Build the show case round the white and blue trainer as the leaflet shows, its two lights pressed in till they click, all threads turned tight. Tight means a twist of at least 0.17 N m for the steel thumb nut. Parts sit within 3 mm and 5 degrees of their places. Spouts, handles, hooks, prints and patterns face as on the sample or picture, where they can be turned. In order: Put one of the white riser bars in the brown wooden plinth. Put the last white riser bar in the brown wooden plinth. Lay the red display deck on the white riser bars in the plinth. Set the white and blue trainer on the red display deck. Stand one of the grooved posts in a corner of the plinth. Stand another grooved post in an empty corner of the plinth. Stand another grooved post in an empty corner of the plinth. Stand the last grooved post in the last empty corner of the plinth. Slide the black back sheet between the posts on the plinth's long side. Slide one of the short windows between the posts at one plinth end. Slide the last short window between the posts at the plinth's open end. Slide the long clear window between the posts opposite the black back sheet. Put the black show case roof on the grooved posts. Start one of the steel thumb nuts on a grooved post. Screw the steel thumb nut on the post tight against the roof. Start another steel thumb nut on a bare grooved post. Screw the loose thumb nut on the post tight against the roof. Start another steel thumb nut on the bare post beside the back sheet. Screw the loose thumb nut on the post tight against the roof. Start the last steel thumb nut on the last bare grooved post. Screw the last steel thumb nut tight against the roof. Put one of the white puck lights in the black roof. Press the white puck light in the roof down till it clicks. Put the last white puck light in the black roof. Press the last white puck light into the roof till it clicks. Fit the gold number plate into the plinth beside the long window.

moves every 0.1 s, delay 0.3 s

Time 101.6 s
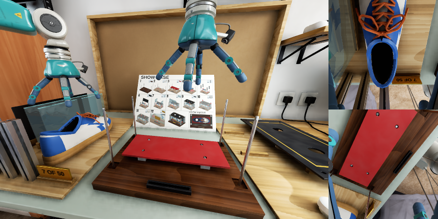C517 R522507316499600500457500410126t500429623i596500608m500571623r404500609e584459280 L421523340500600499579500561126t500583617i590500614m500414615r417500617e375466284 E512517

R522498488500517500500 Lt500501499i500500499r498500499
R522497489500518500500e522494489 Li496500502m500497499
R522497489500518500500 Li497500501
R521497488500518500500
R521498488500518500500
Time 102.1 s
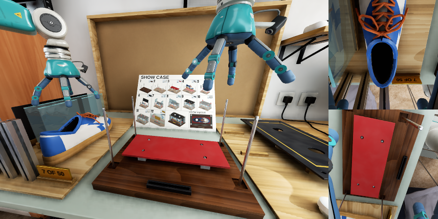C517 R535507309499600501429500430126t500429623i596500608m500571623r404500609e598459275 L421523340500600499579500561126t500581618i596500608m500419618r420500618e375466284 E512517

R521497489500518500500 Li503500496
R521497489499517500500 Lt500497502i509500492m500508504r508500504
R520498489499517500500 Lt500490505i501500499m500519508r519500508
R520498489500518500500 Lt500483507i491500506m500529509r528500509
R521497489500518500500e517495484 Lt500504498i503500496m500493496r493500496
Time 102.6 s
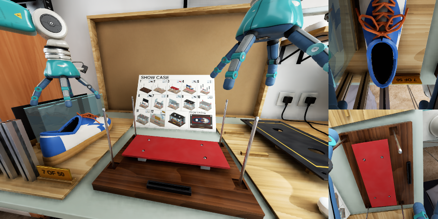C517 R547506303499600501409500459126t500429623i596500608m500571623r404500609e610457268 L421523340500600499579500561126t500582617i590500614m500417617r417500617e375466284 E512517

R521497489500517500500e516493483 Li504500496m500484493
R521497489500518500500 Li507500493
R521498489500518500500 Li504500495r492500496
R521498488500517500500
R521497488500518500500 L500499499i506500494
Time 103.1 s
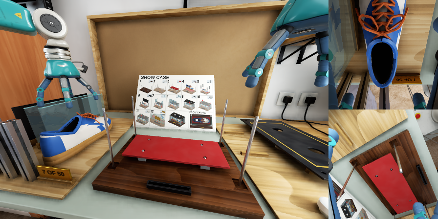C517 R558505297499600500400499491126t500429623i596500608m500571623r404500609e620454260 L421523340500600499579500561126t500579619i589500614m500425621r425500621e375466284 E512517

R521497488500518500500 Li493500503
R522497488500518500500
R523498488500518500500
R523498488500517500500
R523497487500517500500
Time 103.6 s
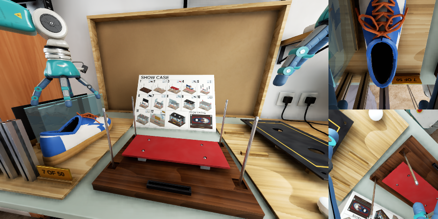C517 R570505291499600501403499526126t500429623i596500608m500571623r404500609e629453249 L421523340500600499579500561126t500583617i590500614m500418617r418500617e375466284 E512517

R524497487500518500500
R525497487500518500500
R526497487500518500500
R525497486500517500500
R524498486499516500500
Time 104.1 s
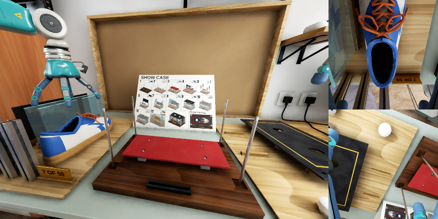C517 R583504285500600501418499557126t500429623i596500608m500571623r404500609e636453236 L421523340500600499579500561126t500583617i583500617m500418617r418500617e375466284 E512517

R519498489499512500500
R513498493500508499500
R507498496
R502498498500501500500e499496497
hold
